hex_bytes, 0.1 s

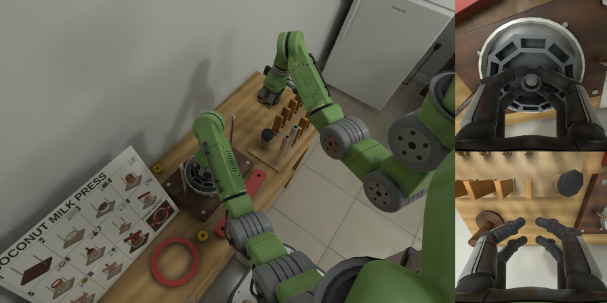R 191 765 716, -8 99 7, -61 0 -79, 15, tips 19 -16 147, 18 15 146, -18 15 146, -18 -15 146. L -18 871 475, 0 100 0, -83 0 -56, 12, tips 19 14 145, 18 -14 145, -18 -14 145, -18 14 145. Base. Camera 928, 4 84 54, 100 -5 0

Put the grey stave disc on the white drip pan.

800800800800800800DAA8008008008008008008008008008008008007FE7FF7E8800800800D907FA8348018007C88008007C8801800839801800800800
